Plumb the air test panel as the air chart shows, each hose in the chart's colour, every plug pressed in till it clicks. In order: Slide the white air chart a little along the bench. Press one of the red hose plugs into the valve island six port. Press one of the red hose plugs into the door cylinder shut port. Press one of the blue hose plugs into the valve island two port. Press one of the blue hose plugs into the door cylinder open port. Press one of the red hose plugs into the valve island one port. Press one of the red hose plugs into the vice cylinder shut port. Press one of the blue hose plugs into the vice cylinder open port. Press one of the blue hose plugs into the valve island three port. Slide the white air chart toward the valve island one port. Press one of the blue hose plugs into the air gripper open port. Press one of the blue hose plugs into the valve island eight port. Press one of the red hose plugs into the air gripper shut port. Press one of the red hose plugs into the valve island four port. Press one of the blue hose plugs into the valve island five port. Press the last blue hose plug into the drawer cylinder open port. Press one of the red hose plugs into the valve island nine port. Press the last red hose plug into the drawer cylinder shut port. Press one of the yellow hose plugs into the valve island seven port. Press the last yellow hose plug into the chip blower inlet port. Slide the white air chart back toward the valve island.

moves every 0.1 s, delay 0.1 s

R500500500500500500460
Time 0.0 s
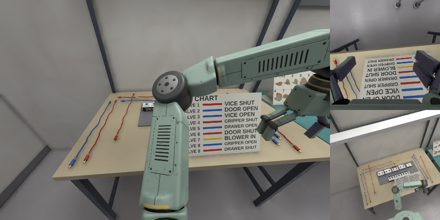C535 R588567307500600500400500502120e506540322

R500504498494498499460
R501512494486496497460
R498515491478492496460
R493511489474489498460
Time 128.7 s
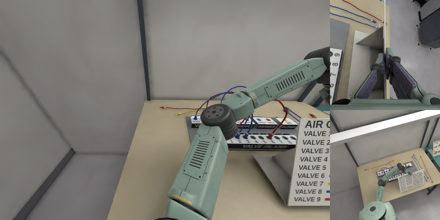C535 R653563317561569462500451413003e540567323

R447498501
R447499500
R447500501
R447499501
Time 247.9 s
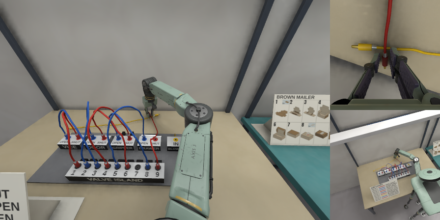C535 R472626414490598518412500453021e529570329

hold
hold
hold
hold
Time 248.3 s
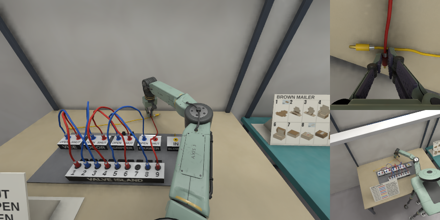C535 R472626414490598518412500453013e529570328

hold
hold
hold
R500487491499502499500
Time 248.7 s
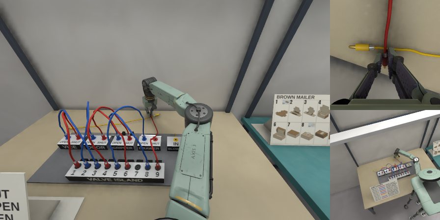C535 R472626414490598518412500453012e529570328

R499474480497506499500
R498464467494512498500e504471492
R498465460490517496500
R498468458487521496500
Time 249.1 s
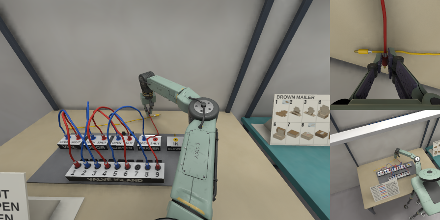C535 R472613402496599512405500468012e532559325

R497473460485524497500
R497477462484525498500
R498479464483524499500
R500479467483524501500
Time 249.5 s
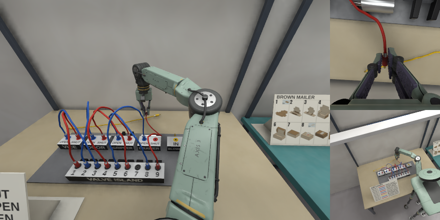C535 R471603386500600491400500502012e530553323

R501478469482525502500
R502477472482525504500
R503476475483523506500
R506474477483523507500e516496491
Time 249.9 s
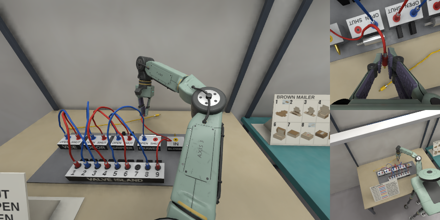C535 R472593374487594470407499537012e534551321

R508470478482523509500
R511467479483522511500
R514465480483521513500
R518462480484520514500
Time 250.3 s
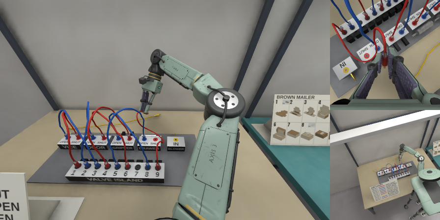C535 R477580364462581457424499565012e544551315

R522463479484519516500
R523478477484516518500e544515471
R523499476483514521500e548528469
R517526482485513521500
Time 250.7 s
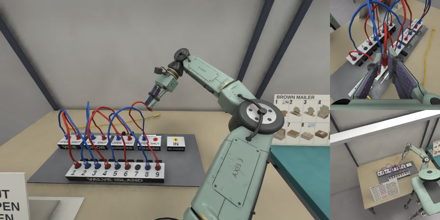C535 R486571355433558454443500582012e563557303

R511547489488512519500
R506554494491511517500e530556478
R505553497493511514500e523550478
R504546498495509510500e516541481
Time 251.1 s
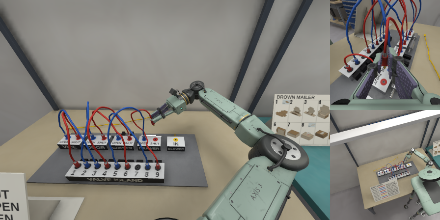C535 R489592351414532460458500591012e577579293

R503539498497506506500
R501531499499504503500
R500523500
R500513499
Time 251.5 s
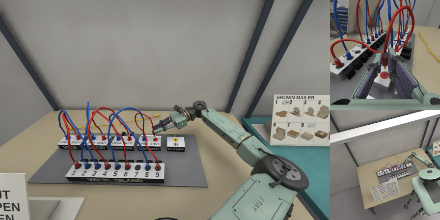C535 R490606351410525465464500593012e579591289

R500504500500500500500
hold
R500500500
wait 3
R500502499502499502500
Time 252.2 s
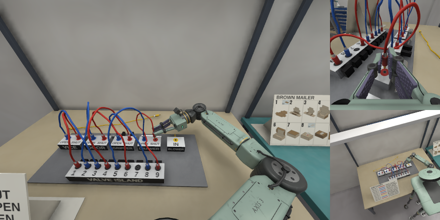C535 R490607351410525465464500593012e579592289

R501504499504499503500
R501505500503499502500
R500506500
R499506500
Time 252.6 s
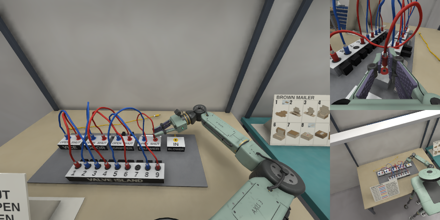C535 R490609351409524465463496593012e579594288

R500506500
R500506500
R500507500e500498501
R500509500e500499501
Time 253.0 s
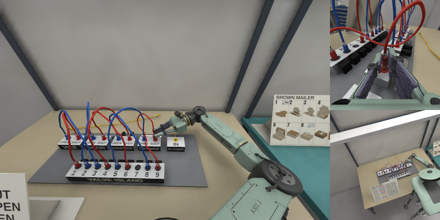C535 R490610351409522465463495593012e579595289

R500510500
R499510499
hold
R500500500
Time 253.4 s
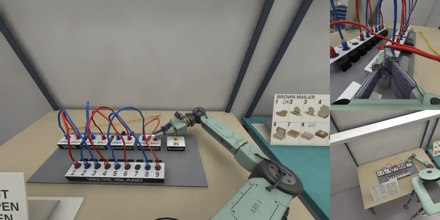C535 R490612351409523465463496593000e579595288

hold
hold
hold
R500503500
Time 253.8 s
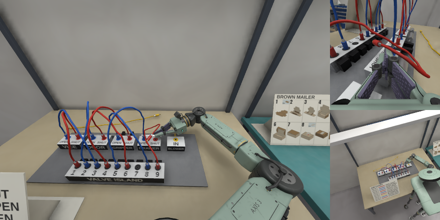C535 R490612351409524465463496593000e579595288

R500506500501500499500
R499509500501500498500
R499510499501500497500
R499512499
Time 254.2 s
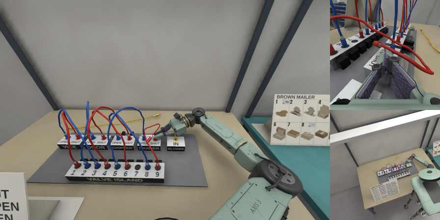C535 R490614351410526465463495593000e579595289

R499515500
R499516500
hold
hold
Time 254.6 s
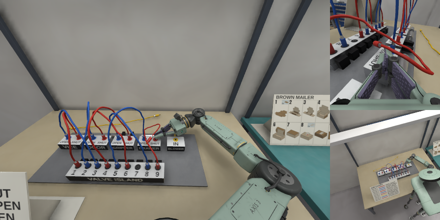C535 R490614352409524466463494593000e579597289

R499508500499500498500
R500503500498500499518
R500501500
hold
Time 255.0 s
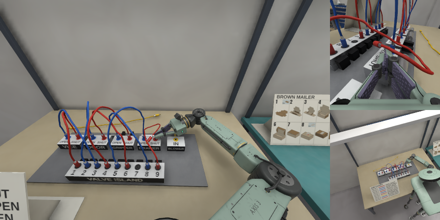C535 R491614351409523465463495593000e579597288

R499501500500500499500
hold
hold
hold
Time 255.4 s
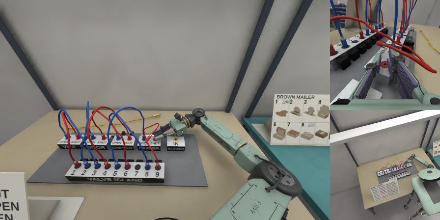C535 R490614351409524465463495593017e579597288

R500500501499500499500
R499498501
R499496500499500499500
R500495500498500499500
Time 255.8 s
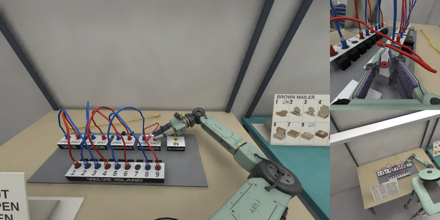C535 R490613351410524465463497593018e579596289

R501496500498500499500
R500497500498500499500
R500498500499500499500
hold
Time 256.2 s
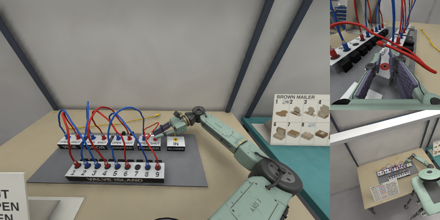C535 R490612351410525464463500593018e579594289

R500500500
R500500500500500500482
hold
hold
hold
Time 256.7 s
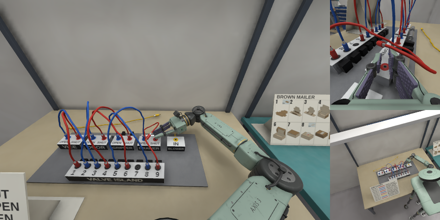C535 R490612351410525464463500593009e579594289

hold
hold
hold
hold
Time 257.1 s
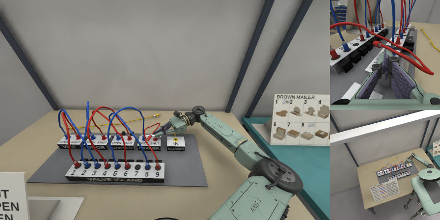C535 R490612351410525464463500593000e579594289

R503498502
R507495504e500494501
R512492507e500491501
R516490509
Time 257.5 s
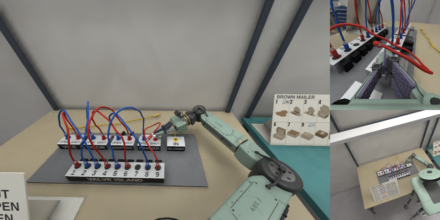C535 R492610352410525464463500593000e579592290

R521488511
R524487513
R527487516
R528488517
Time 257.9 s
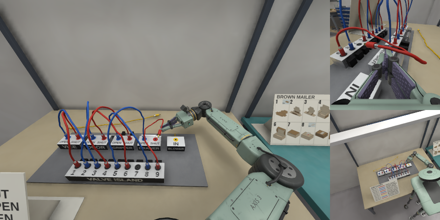C535 R502605357410525464463500593000e578589292

R528491515
R525493514e495493511
R520495511
R516496509
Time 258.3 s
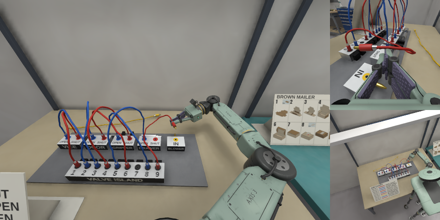C535 R513601364410525464463500593000e575587296

R509498505
hold
hold
hold
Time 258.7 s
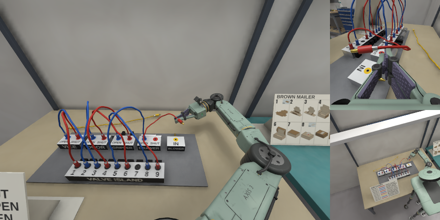C535 R517600366410525464463500593000e574587297

hold
hold
R502502506500503500500
R505504513500506500500
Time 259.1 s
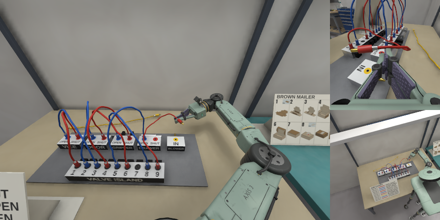C535 R517600366410525464463500593000e574587297

R508508520500509500500
R511513527500512500500
R512520529500515500500
R514525530500516500500e500510499
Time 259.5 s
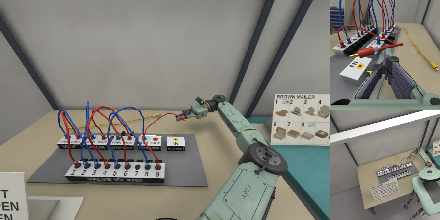C535 R520604375406525478478500597000e573590298

R516526526500515500500e501509498
R518525522500513500500
R520520515500510500500
R523513509501507499500
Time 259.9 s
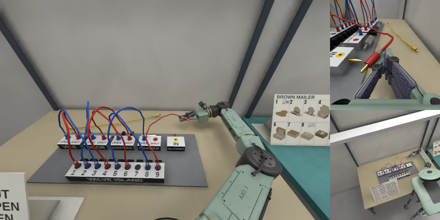C535 R527615386403524497497501600000e573595298

R528507505501504499500
R532503503500503500500
R527500501
R520499500
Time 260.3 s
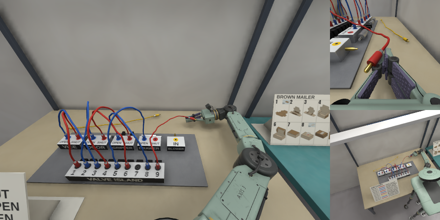C535 R540618388403525503504500600000e571596300

R509498500
hold
hold
hold
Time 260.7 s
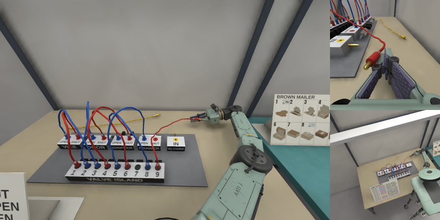C535 R543618388403525503503500600000e570595302

hold
hold
hold
hold
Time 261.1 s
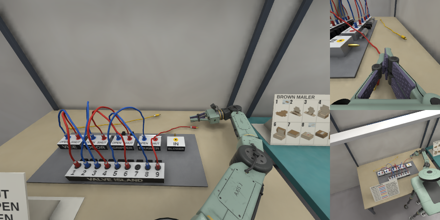C535 R543618388403525503503500600000e570595302

hold
hold
hold
R515494498500501497540
R527489496500503493500
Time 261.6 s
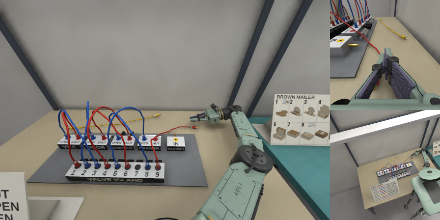C535 R545617387404526503504500600000e570594302

R525487493499506486500
R514489490498507480500e526465465
R503492488497508476500e525456458
R494495488496509475500
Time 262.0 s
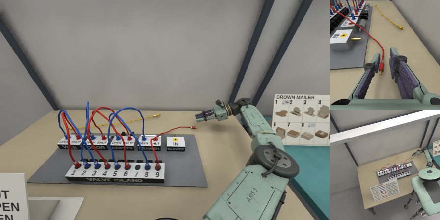C535 R552612384415551512514500599031e579581290

R488497488495509474500
R486496488495508474500
R485497489494505473500
R486498491493503473500e486455498
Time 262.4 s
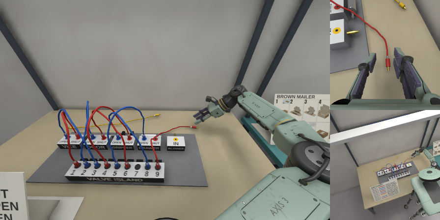C535 R546611379442580515525500597040e580559280

R488498494493499473500e484468509
R492498498494496474500e483481517
R495498505494495473500e480488526
R498497511494496474500e477492532
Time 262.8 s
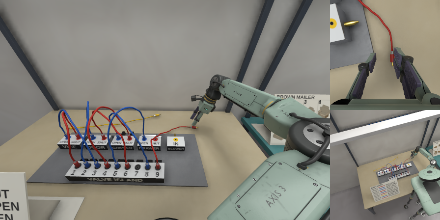C535 R543610378478597505522500598040e572549286

R499494513494497475500e477497533
R499495512495498477500e479503531
R499502510496499480500e484508525
R499511507497499484500e488510521
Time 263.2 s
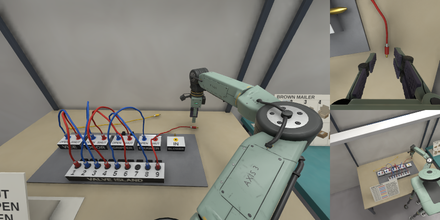C535 R542609383511599498518500598040e564550298

R499518504498499490500e494510513
R500520501
R501512500500500499500
hold
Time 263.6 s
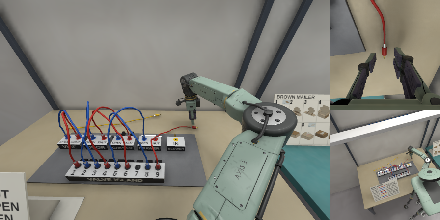C535 R542616384520598496518500598040e562553302

R499500500
hold
R500501500500500500483
R500505500
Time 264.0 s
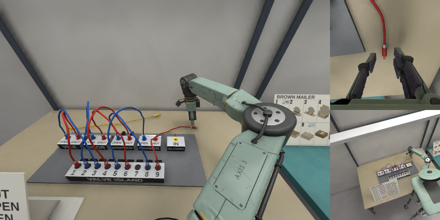C535 R542616384520598496518500598040e562553302

R500511499
R500517499
R501520499500501500500
R501518499
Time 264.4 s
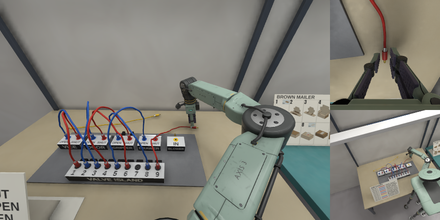C535 R542622384520598496518500598023e563556302

R500515500
R500510500
R500506500
R500503500
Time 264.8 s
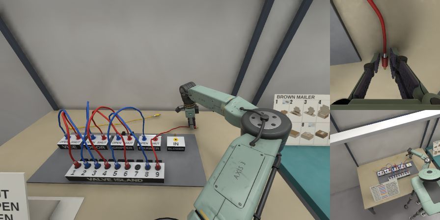C535 R542627384520598496519500598023e564558303

hold
R500503500499500500477
hold
hold
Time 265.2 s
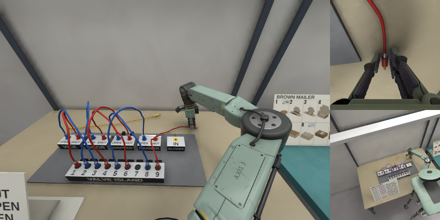C535 R542627384520598497519500598018e564558303

hold
hold
hold
hold
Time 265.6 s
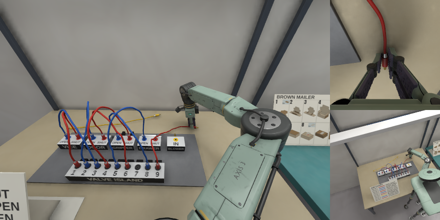C535 R542627384520598497519500598014e564558303

hold
R502486497500496503500
R504471494500492506500
R509465491501487510500
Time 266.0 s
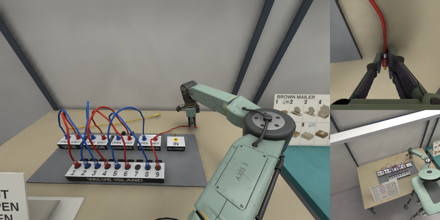C535 R543621383517599498513500599014e565556300

R511470488501482514500
R512477486499479517500
R512481483497477518500
R509481480496477519500
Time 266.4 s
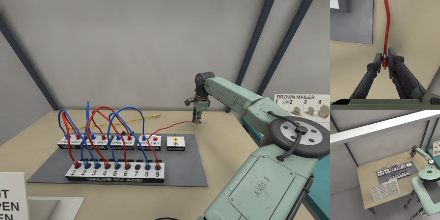C535 R548610377494600499483500599014e573558290

R504479476495479520500
R493473469493484520500
R482466463492488519500
R471462463492493517500
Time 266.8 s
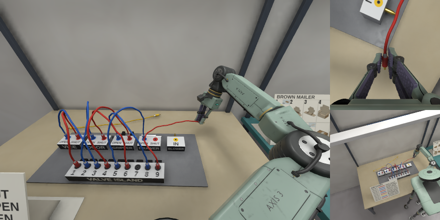C535 R546598364468594487459499591014e578561285

R463461464491497516500
R459463468491499516500
R457462471491499516500e501497495
R455462474491499517500e500498499
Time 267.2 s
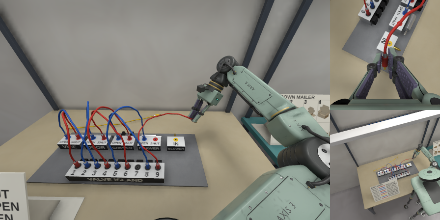C535 R530582350448582476456499590014e579560281

R452462478490498518500e498501505
R449464484489497520500e496507513
R446469490488497522500e495514518
R448489501487499523500e496528522
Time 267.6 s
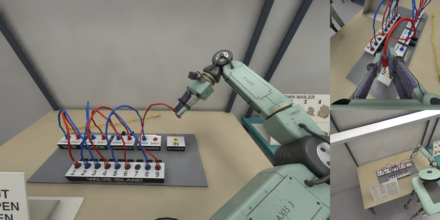C535 R509567343429560463453499588014e578562285

R454514512487502522500e498542521
R464538516489505519500e501551515
R476552515493506514500e504551504
R485556511496506509500
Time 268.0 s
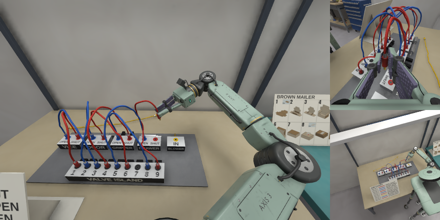C535 R494579348415533459457499590014e578582291

R489554508497506506500
R493547506498505503500e502530494
R496538504499503502500e501521495
R498530502e500515497
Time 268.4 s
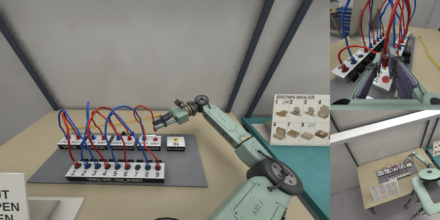C535 R491599351410525464463500593014e579596289

R498523501499501500500
R499514500
hold
hold
